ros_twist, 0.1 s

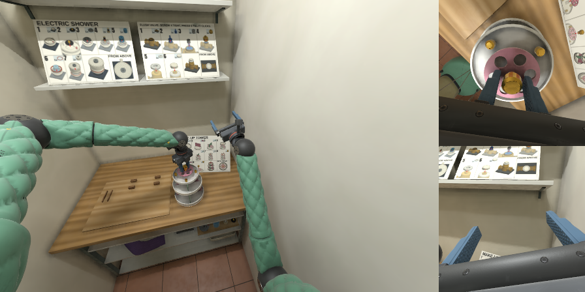R 816 47 1395, 85 48 24, 42 -87 26, 110. L 767 270 1082, 0 0 -100, 84 -54 0, 37. Base. Camera 153 12 1715, 80 6 -59, 8 -100 0

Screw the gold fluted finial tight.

right_twist: {linear: {x: 0.000, y: 0.000, z: 0.000}, angular: {x: 0.00, y: 0.00, z: 0.00}}
right_gripper: {position: 0.110}
left_twist: {linear: {x: 0.004, y: 0.002, z: 0.007}, angular: {x: -0.01, y: 0.01, z: 2.09}}
left_gripper: {position: 0.034}
cmd_vel: {linear: {x: 0.000, y: 0.000}, angular: {z: 0.00}}
